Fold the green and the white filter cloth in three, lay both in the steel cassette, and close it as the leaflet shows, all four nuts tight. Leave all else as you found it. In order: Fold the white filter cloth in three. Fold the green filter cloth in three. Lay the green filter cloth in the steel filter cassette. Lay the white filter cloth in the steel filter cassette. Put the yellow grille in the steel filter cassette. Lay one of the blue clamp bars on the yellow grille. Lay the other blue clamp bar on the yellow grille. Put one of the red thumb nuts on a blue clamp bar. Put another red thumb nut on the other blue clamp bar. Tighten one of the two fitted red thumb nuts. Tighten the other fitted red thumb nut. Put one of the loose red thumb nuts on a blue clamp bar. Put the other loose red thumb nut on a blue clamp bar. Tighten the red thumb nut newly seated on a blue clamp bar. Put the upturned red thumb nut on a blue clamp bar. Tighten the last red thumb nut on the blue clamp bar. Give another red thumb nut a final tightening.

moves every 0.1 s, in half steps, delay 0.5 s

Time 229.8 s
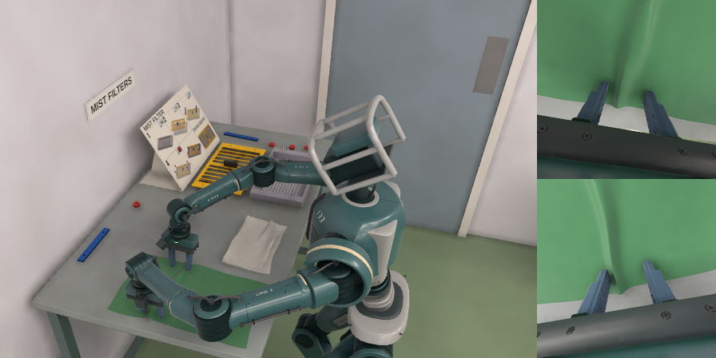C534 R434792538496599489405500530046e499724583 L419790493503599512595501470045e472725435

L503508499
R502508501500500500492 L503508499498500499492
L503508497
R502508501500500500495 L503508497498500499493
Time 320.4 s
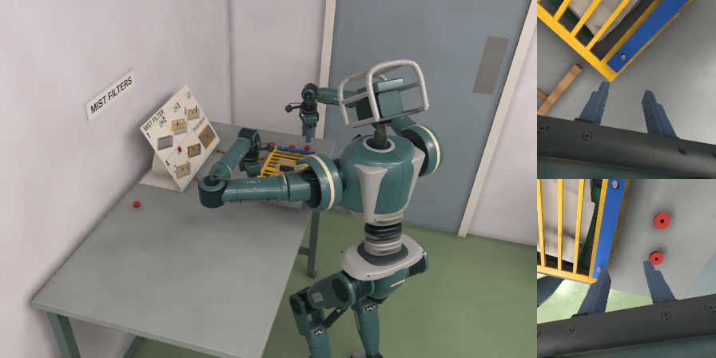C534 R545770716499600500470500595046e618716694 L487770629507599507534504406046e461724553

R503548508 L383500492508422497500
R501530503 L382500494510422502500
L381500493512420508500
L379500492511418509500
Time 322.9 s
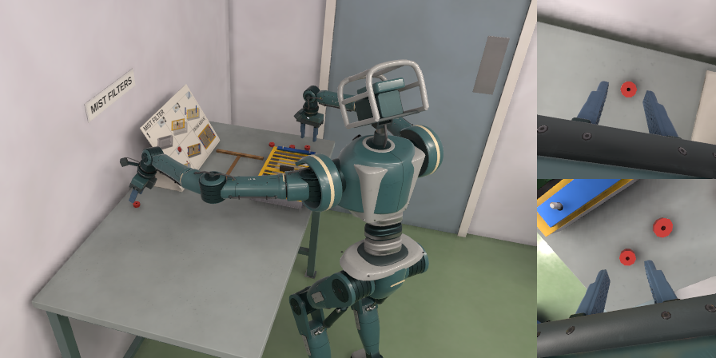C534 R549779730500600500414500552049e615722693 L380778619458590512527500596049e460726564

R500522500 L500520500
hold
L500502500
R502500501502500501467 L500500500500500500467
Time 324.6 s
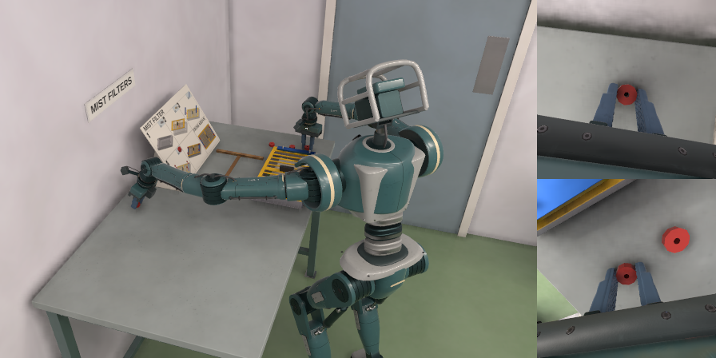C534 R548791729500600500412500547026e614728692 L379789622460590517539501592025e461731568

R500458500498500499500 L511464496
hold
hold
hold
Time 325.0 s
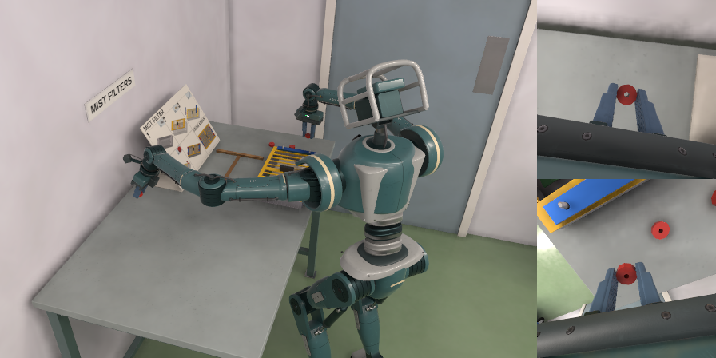C534 R548774729500600501412500547026e614720693 L384773620459590517539501592025e460726559

hold
B501498502
B502494507
B503489512
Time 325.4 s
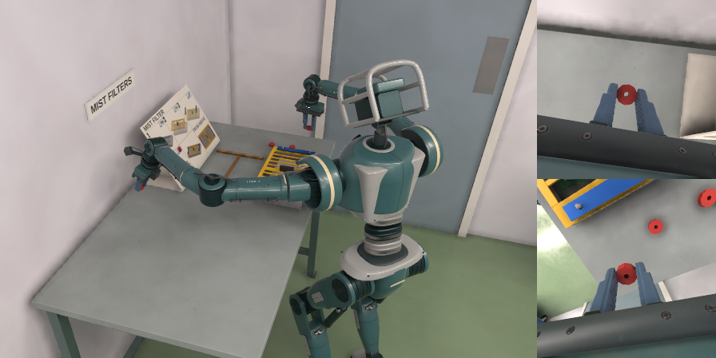C534 R548766729500600500412500547026e614715692 L386766619460590517539500592025e461723556

B505484517
R500500500 B507480521
B508477526
B509473529
B510470533
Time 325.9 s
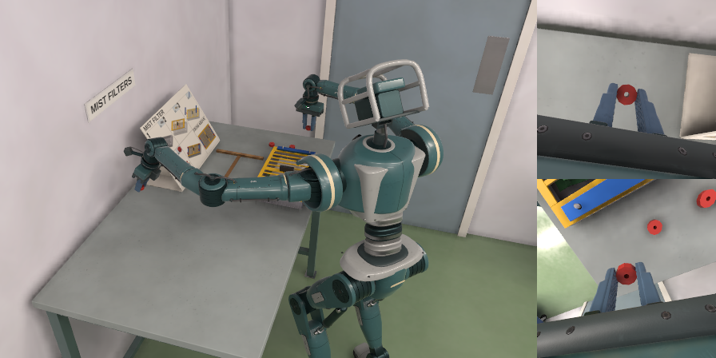C534 R548766730500600500411500546026e613715693 L386766618460590517538500592025e461723556

B511467536
B512465539
L500500500 B513463540
B513462542
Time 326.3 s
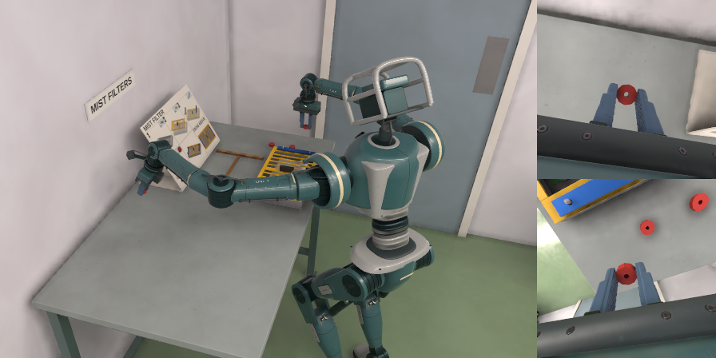C534 R544766733500600500409500541026e612715700 L390766612459590514533500594025e469723554

B513462542
B514462543
B514462542
B513462542
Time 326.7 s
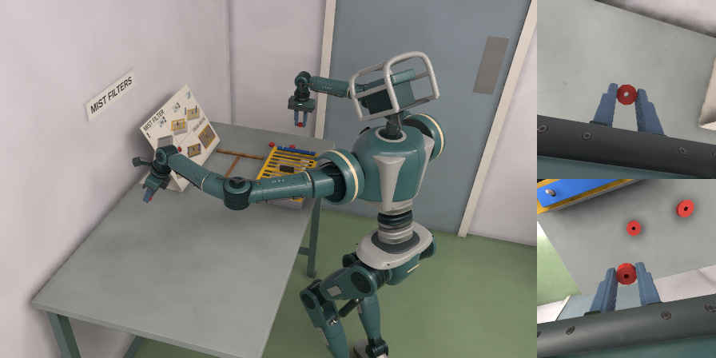C534 R538766737500600500405500531026e609715712 L397766601458590510523500597025e481723552

B512464539
B512466537
B511469534
B510472532
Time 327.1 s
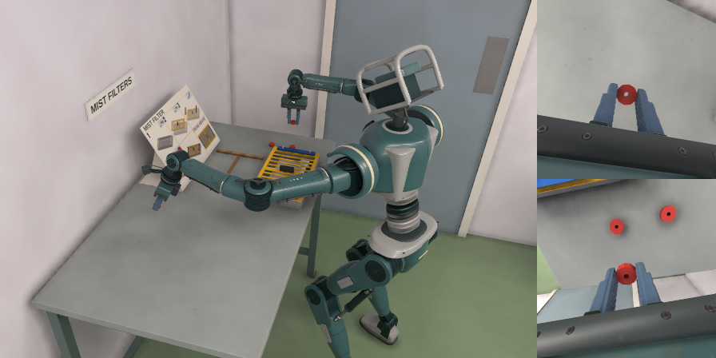C534 R531766742500600500402500519026e604715726 L407766590457590505511500599025e497723551

B508476528
B507479524
B505483519
B504487514
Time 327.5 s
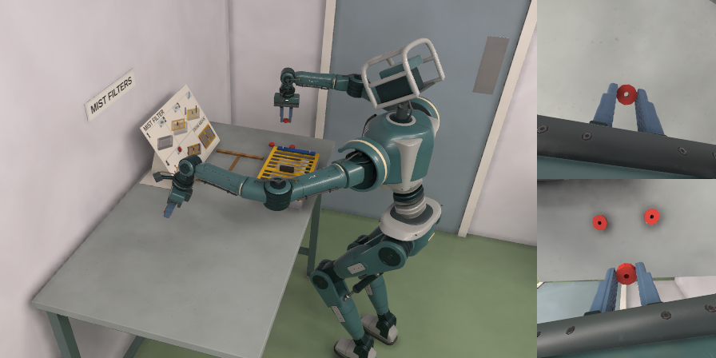C534 R523766746500600500400500508026e597715738 L418766580457590500499500600025e511723552

B503491509
hold
hold
hold
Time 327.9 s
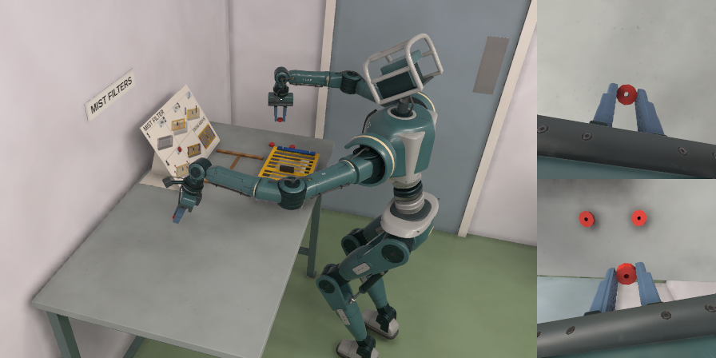C534 R516766748500600500400500499026e591715746 L426766574457590496491500600025e522723554

hold
hold
R502504477500468500500 L527502523500496500500
R503508453500436500500 L556504547500492500500
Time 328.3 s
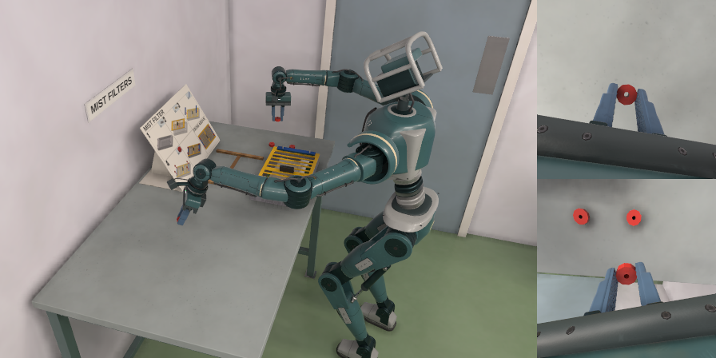C534 R514766749500600500400500496026e589715750 L429766572457590495488500599025e525723555

R504510441500420500500 L574506561500490500500
R503510438500418500500 L579506568500488500500
R503510438500418500500 L582508571501486498500
R503510438498418499500 L584508572501486498500
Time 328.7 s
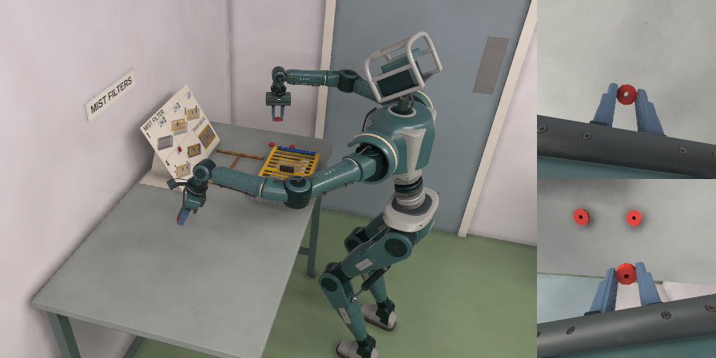C534 R514766749500600500400500497026e589715749 L429766572457590495488500599025e525723555

R503510438499418497500 L584506572500488500500
R503512438501418498500 L584506572500488500500
R503512438500418500500 L582506571501488498500
R503510438498418499500 L582506571501488498500
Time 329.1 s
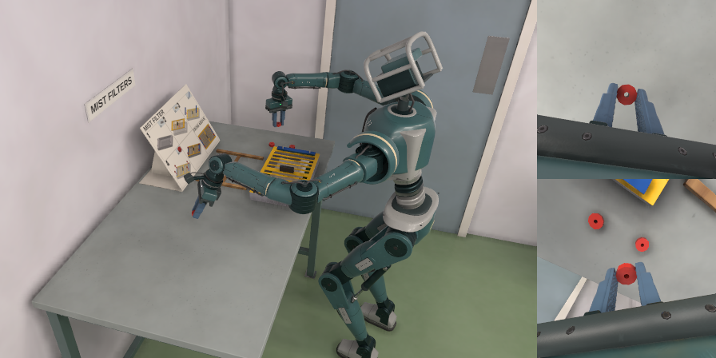C534 R515768738500600500415500447026e590716750 L443767584457590492481500598025e530723549

R503510440498418499500 L584508572500488500500e478500525
R503510444500426500500 L584508572500486500500e472498534
R502506466500454500500 L581506573501486498500
R501502487500482500500 L583506574499488497500
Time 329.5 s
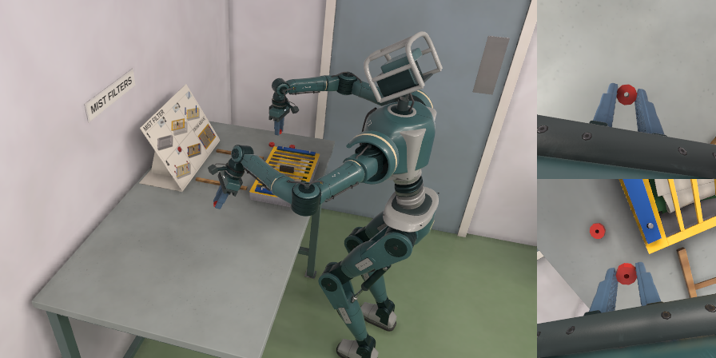C534 R516770724500600500460500408026e588717747 L460768599458590488472500596025e531724547

L582506571498488499500
L582506571500488500500
L576506566500488500500e464504572
L565504555500490500500e470490568
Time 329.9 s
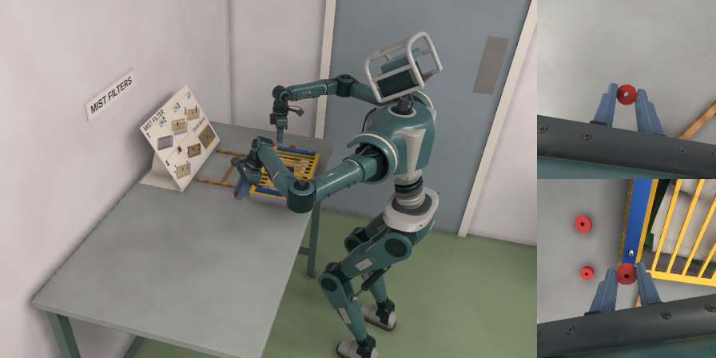C534 R517772712500600500517500401026e585719744 L477770613459590484464499593025e527724552

L538502532e483488543
L515502511501498498500
hold
R500498500
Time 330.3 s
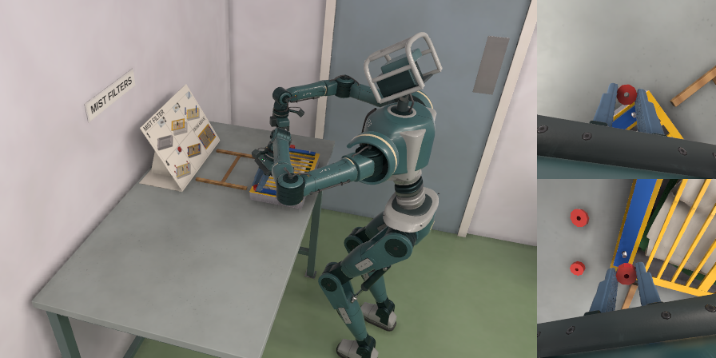C534 R517772710500600500525500403026e585719744 L495771629461590481455500590025e520726564

hold
R502502501 L494500499
R505504502 L490500498
R508504501 L488502497
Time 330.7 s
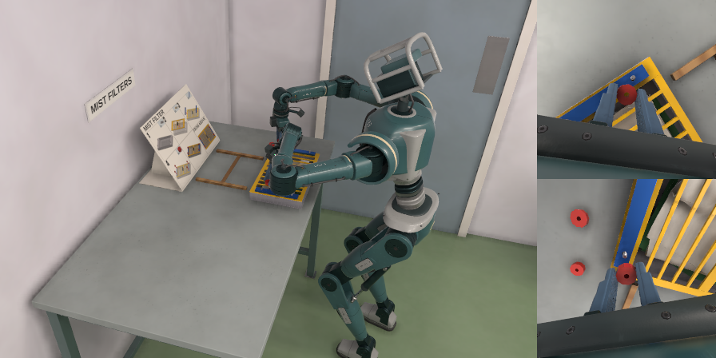C534 R517773710500600500524500403026e585719744 L504772636462590479451500587025e515725573

R506504501 L488502497
R506504501 L488502497
R506504501 L488500497
R507504503 L489500500
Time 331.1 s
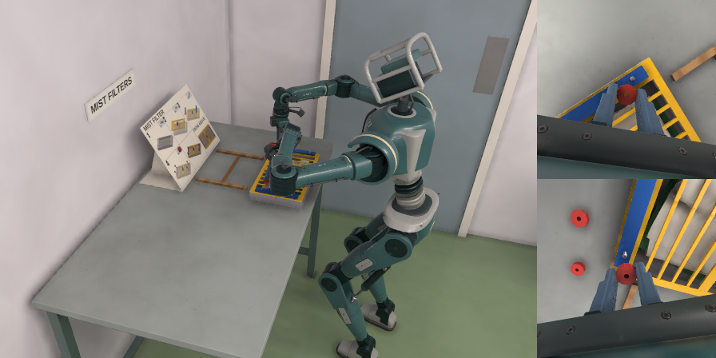C534 R517773710500600500524500403026e585719744 L503772636462590479451500587025e516725573

R505504502 L489500500
R506504501 L488502497
R506504501 L488502497
R506504501 L490502498
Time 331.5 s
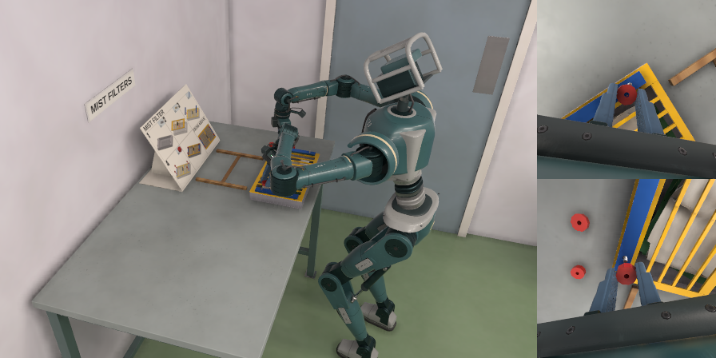C534 R519773711500600500524500403026e586720745 L501772635462590479451500587025e516725572

R504508502 L494506499
R502510501 L498510499
R500512500 L500512500
R500512500 L500512500
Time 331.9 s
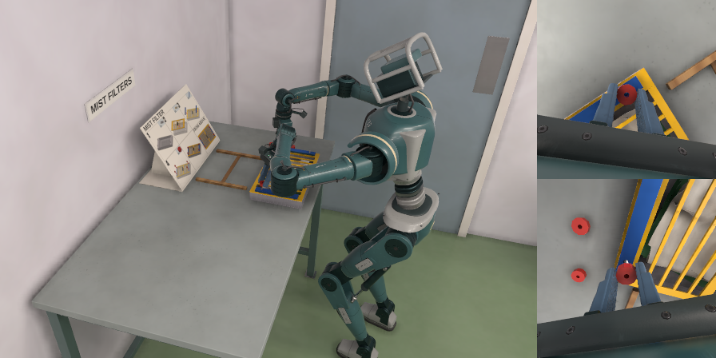C534 R520774711500600500524500403026e587720746 L498772635462590479451500587025e516725572

R500512500 L500514500
R500512500 L500512500
R500506500
hold
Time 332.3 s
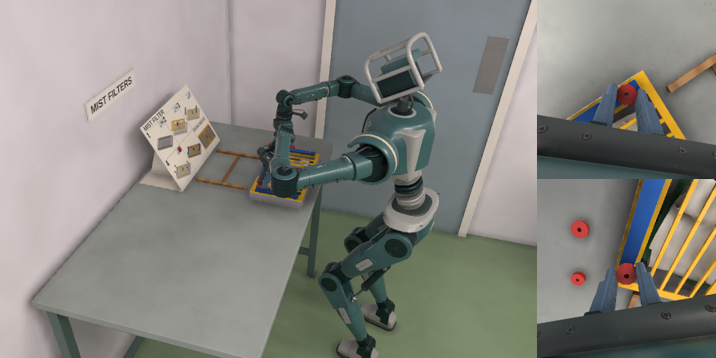C534 R521776711500600500524500403026e587721747 L497774635462590479451500587025e516725571

hold
L500500500
hold
hold
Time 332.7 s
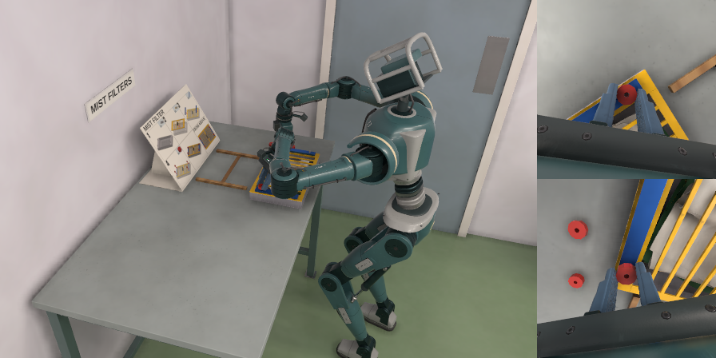C534 R521778711500600500524500403026e587722747 L497776635462590479451500587025e516726571

hold
L500500500500500500513
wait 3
L500500500503494499500
L501504498515464491500
L502506496527430484500
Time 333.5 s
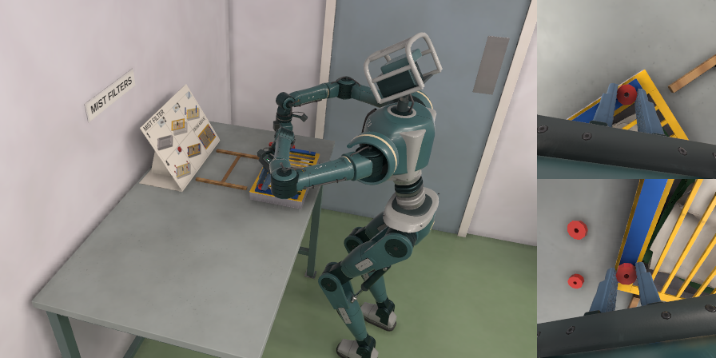C534 R521778711500600500524500403026e587722747 L497776635462590479451500587029e516726571

L503504499534414478500
L502502501536410479500
L501502503536410479500
L501500503533416480500
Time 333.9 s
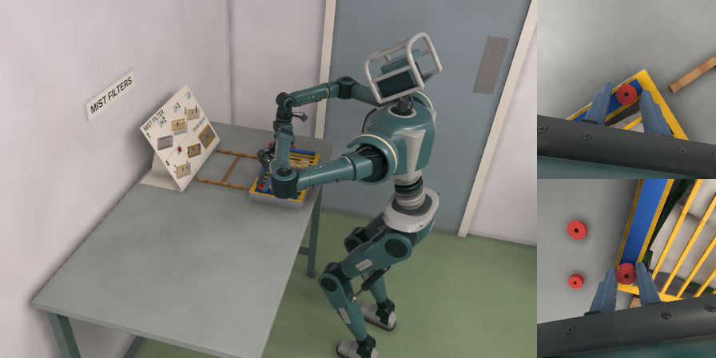C534 R521778711500600500524500403026e587722747 L497776635463590479450500587038e516726571

L501498503524446486500e512498477
L499500502509480495500
hold
hold
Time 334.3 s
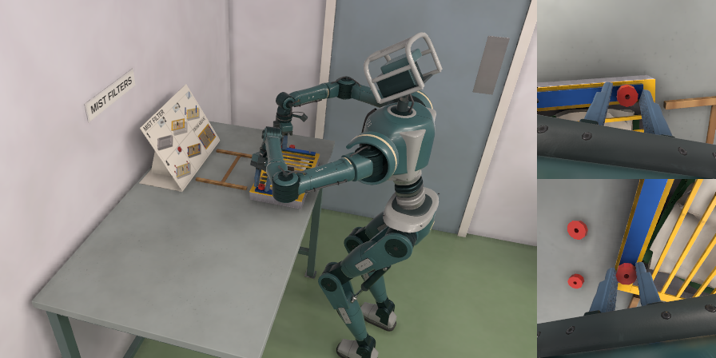C534 R521778711500600500524500403026e587722747 L498777635487598486411494546038e518728568

R500500500500544500500 L501498498
R500500500500590500500 L503498499500508500478
R500500500500612500500 L501498498500546500500
R500500500500614500500 L500500500501588498500
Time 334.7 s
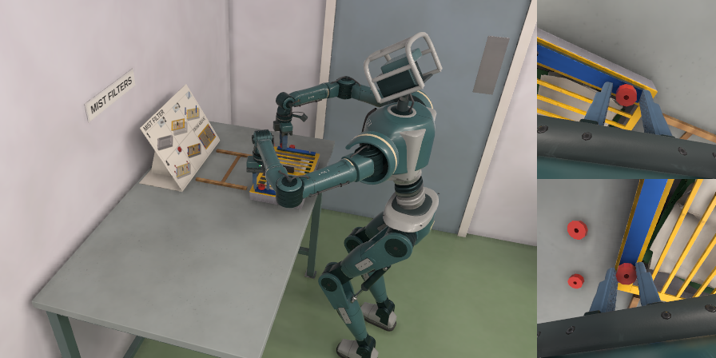C534 R521778711500600500524500403026e587722747 L498777635500600500400500506038e520729564

R500500500500614500500 L500500500501608498500
R500500500502612501500 L502500501501612498500
R500500500502612501500 L502500501501614498500
R500500500501614503500 L502500501501614498500e499494502
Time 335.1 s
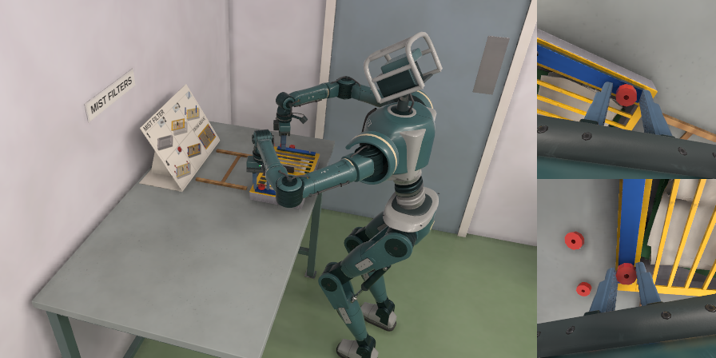C534 R521778711500600500494500400026e587722747 L498777635500600500400500508036e520729564

R500500500501614503500 L503500499501616498500
R500500500501614503500 L503500499501616498500
R500500500501614503500 L503498499499614497500
R500500500501614503500 L503498499499614497500
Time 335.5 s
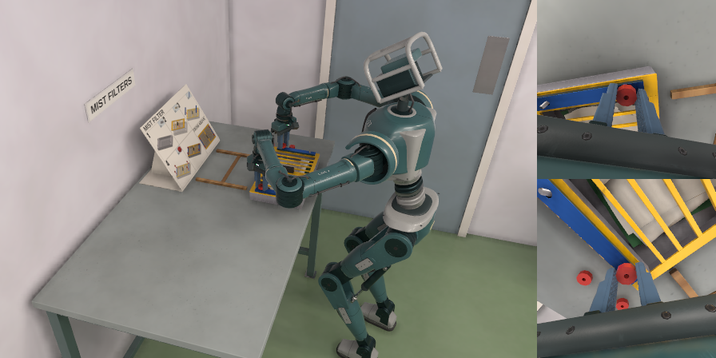C534 R521778711500600500423500437026e587722747 L498777635500600500429500571026e520729563

R500500500501614503500 L503498499499614497500
R500500500501612503500 L503498499499614497500
R500500500501614503500 L502498496499614497500e500492496
R500500500501614503500e501500503 L502498496499614497500
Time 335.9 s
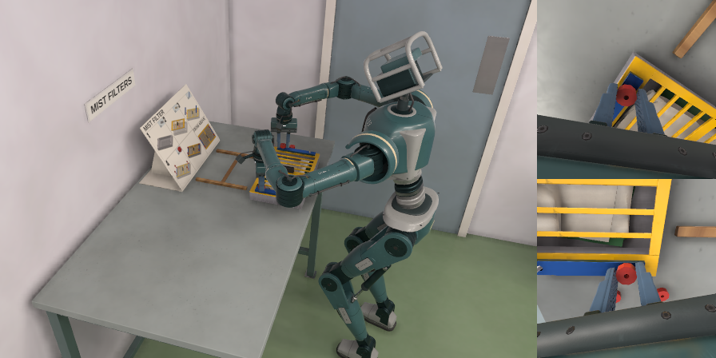C534 R521778711500600500401500513026e587722747 L497777635499600500505500600026e520728563

R500500500501614503500 L502498496499612497500
R502500501502614501500 L502498496499614497500
R500500500502612501500 L501498498499614497500
R500500500502614501500 L499498497499614497500
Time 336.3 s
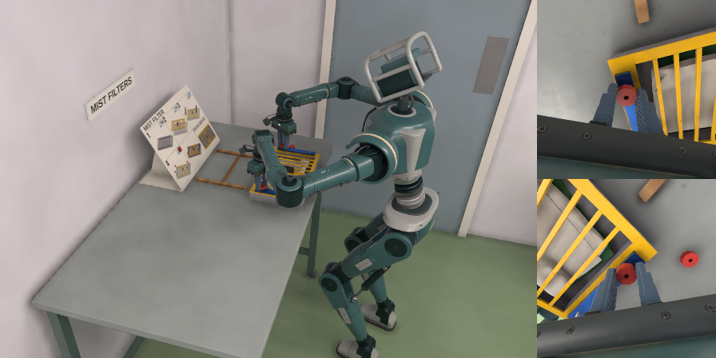C534 R520778711501600500442501582026e587722747 L498777635499600500576500565026e520729564

R500498500502614501500 L499498497499614497500
R500498500502614501500 L499498497499614497500
R500498500502614501500 L499498497499614497500
R500498500502614501500 L499498497499612497500
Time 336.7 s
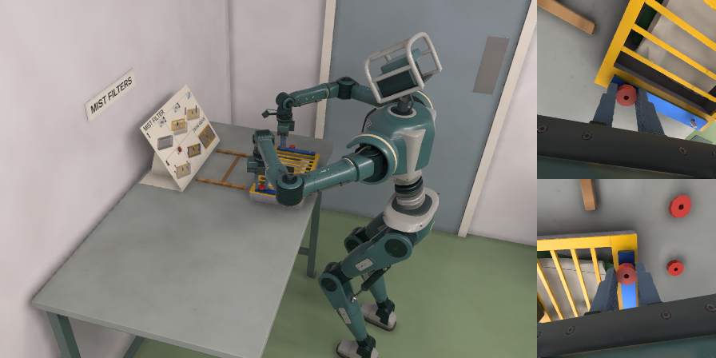C534 R520778711500600499521501598026e587723747 L498777635499600500599501488026e520727563

R500498500502614501500 L499498497499614497500
R500498500502612501500 L498498499498614499500
R500498500501612503500 L498498499500614500500
R500498500501606503500 L498498499500614500500
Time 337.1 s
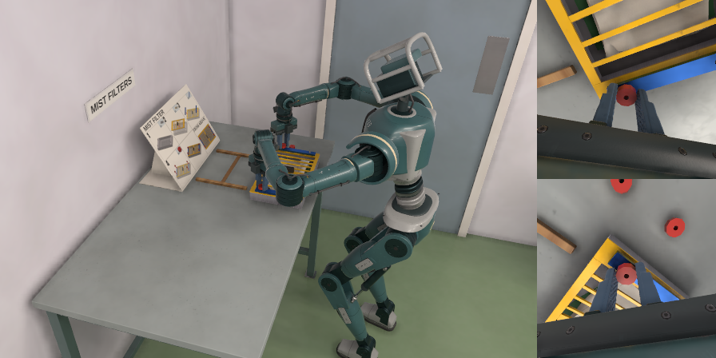C534 R520778711500600500586500551026e587723747 L498777635499600500558501419026e520727563

R500498500501566503500 L498498499500612500500e498494504
R500498500499516502510 L498498499501606498500
R500498500500458500507 L498498499500566500500
R500500500500414500500 L500498500500516500510
